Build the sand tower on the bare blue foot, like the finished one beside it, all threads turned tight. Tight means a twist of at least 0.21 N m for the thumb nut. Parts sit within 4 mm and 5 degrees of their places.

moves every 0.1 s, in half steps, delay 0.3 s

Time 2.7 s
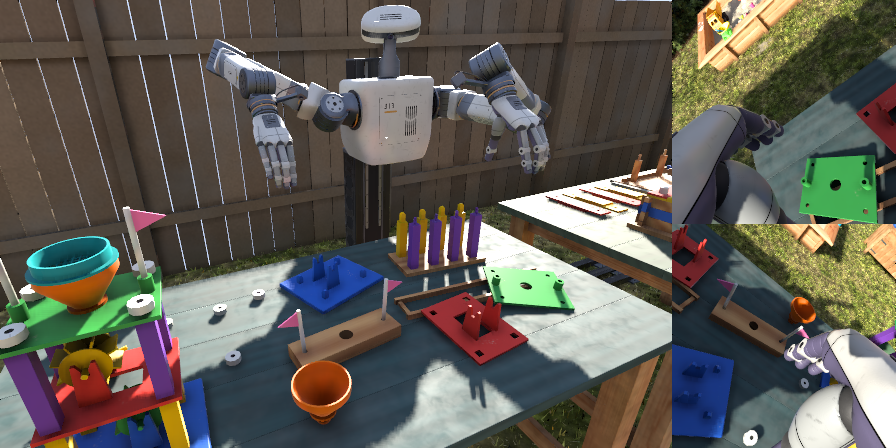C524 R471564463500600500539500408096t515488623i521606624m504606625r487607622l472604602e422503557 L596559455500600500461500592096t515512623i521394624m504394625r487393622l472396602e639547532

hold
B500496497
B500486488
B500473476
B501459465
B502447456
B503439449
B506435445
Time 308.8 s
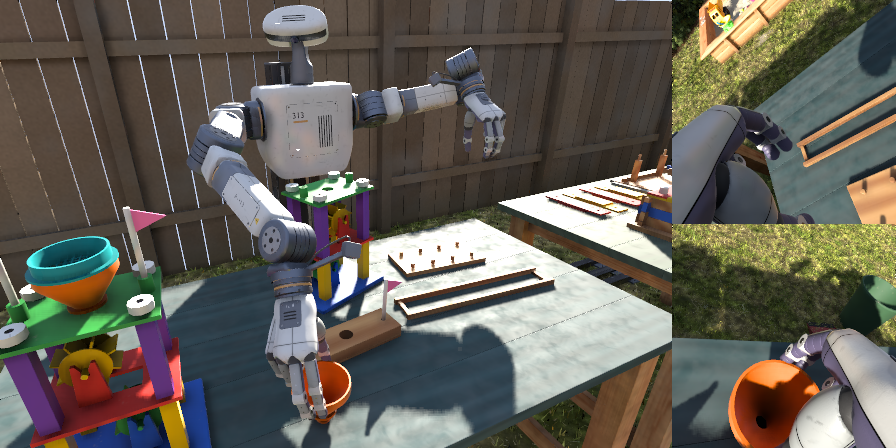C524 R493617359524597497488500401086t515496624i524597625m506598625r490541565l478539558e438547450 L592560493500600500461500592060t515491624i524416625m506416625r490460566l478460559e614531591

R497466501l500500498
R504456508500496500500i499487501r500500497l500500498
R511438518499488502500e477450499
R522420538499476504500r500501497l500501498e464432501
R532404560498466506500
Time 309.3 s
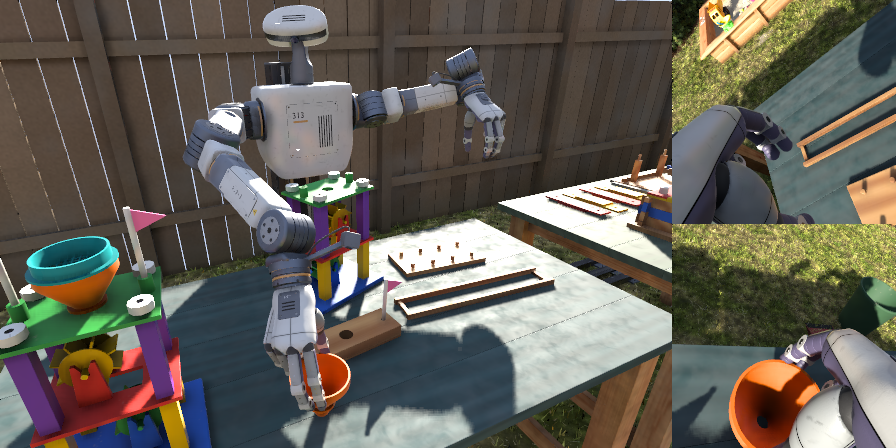C524 R493612359524597497488500401085t515497624i524597625m506597625r490540561l479540554e436545450 L592560493500600500461500592060t515491624i524416625m506416625r490460566l478460559e614531591

R539400583498458506500
R539400596498452506500r500501498l500501499
R535404603500446506500
R534406607500442506500e447450517
R528410611501438504500e449456518
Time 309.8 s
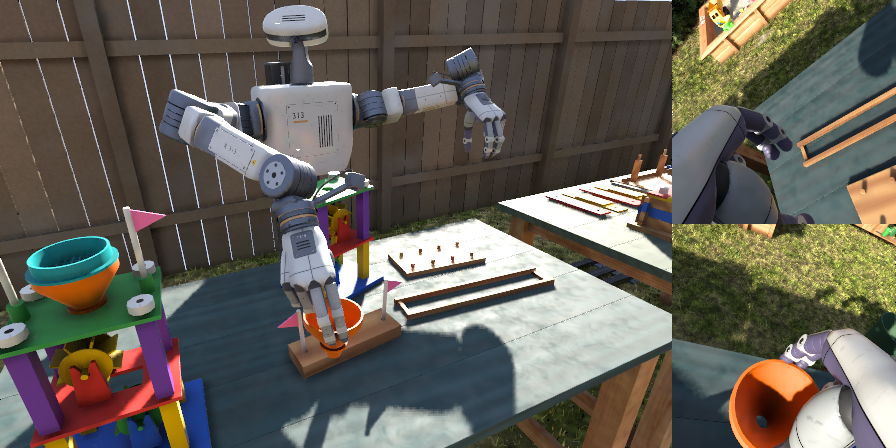C524 R500591372520598500512498401085t515497624i524597625m506597625r490541558l478541552e427530451 L592560493500600500461500592060t515491624i524416625m506416625r490460566l478460559e614531591

R523414614501438503500
R516416618503436503500
R511418621504434501500
R504422623506436502500e462488513
R497426625506436500500e467490513
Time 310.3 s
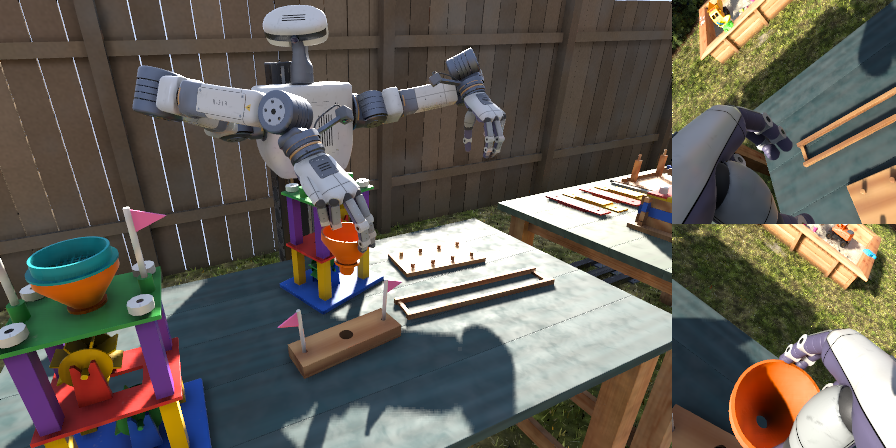C524 R506569399514599508558499418085t515497624i524597625m506597625r490542556l478542551e414518455 L592560493500600500461500592060t515491624i524416625m506416625r490460566l478460559e614531591

R490430629506438500500e467492513
R481436630507442498500e463500512
R473446628509446497500e463502512
R466460623509452497500e463506512
R463482606507460498500e461512511
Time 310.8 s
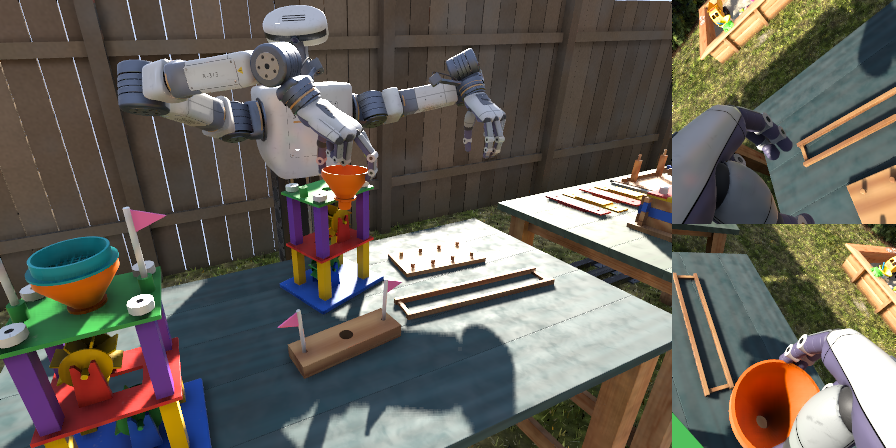C524 R505551430506598516591501458085t515497624i524597625m506597625r490542556l478542551e404515458 L593560493500600500461500592060t515491624i524416625m506416625r490460566l478460559e614531591

R465506587507468498500e464516510
R473524561507478498500e471520506
R486534533504486499500e484524499
R494528513503492499500e493522496
R499518504t502525500i498487501r499501499e499510497
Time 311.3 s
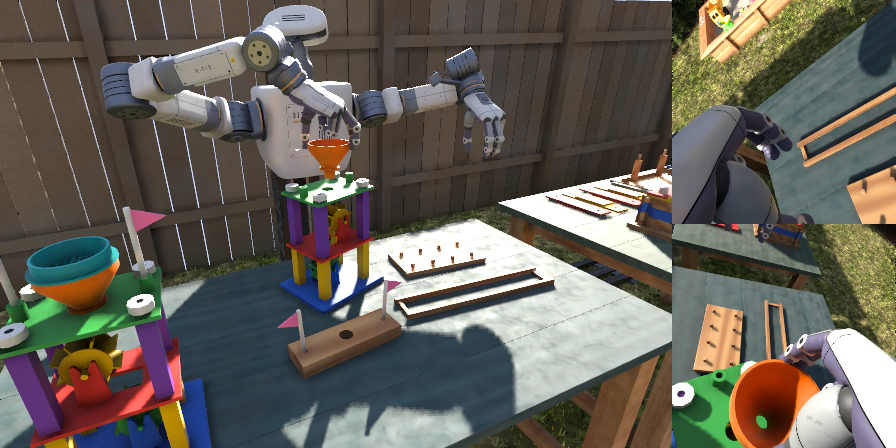C524 R497546456502597522600500492085t515497624i524597625m506597625r490542556l478542551e395516461 L592560493500600500461500592060t515491624i524416625m506416625r490460566l478460559e614531591

hold
R500500500
hold
hold
hold
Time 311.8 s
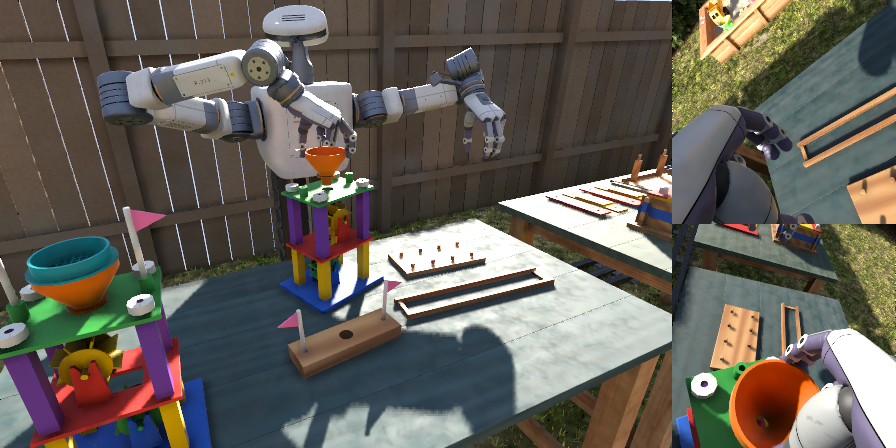C524 R496551459501597524600500497085t516498624i523597625m506597625r490543556l478542551e392520461 L592560493500600500461500592060t515491624i524416625m506416625r490460566l478460559e614531591

R502502501501500504500
R508504500500500513500
R513506500500500519500
R517506499501500523500
R513508500500500521500
R509510499500500515500t500524501
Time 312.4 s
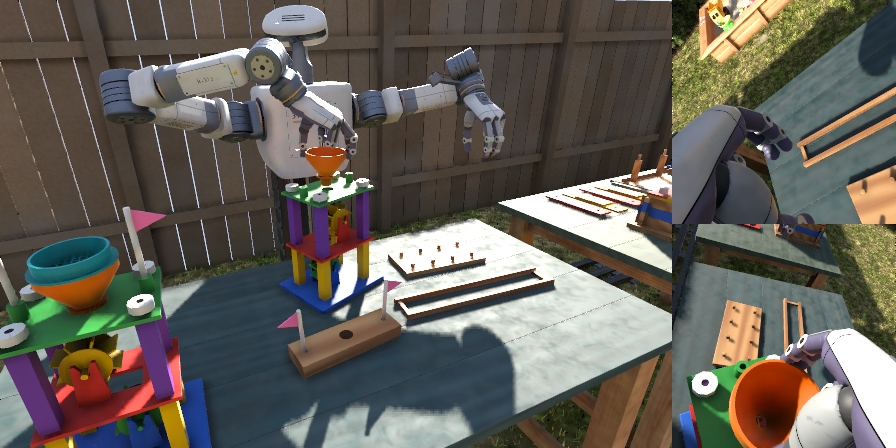C524 R496551459496597524600505497085t516498624i523597625m506597625r489543556l478542551e394519460 L592560493500600500461500592060t515491624i524416625m506416625r490460566l478460559e614531591

R506510500
R506508500
R510508501
R508508500
R504508499
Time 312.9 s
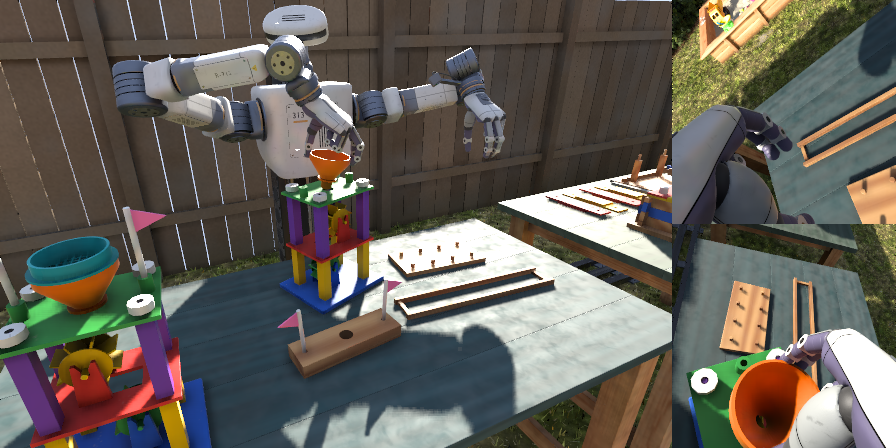C524 R498553459485596525599517497085t515497624i523597625m506597625r489543556l478542551e402515459 L592560493500600500461500592060t515491624i524416625m506416625r490460566l478460559e614531591

R496508499499500496500
R492510500500500492500
R487508500500500487500
R487506500500500487500
R487506500500500487500
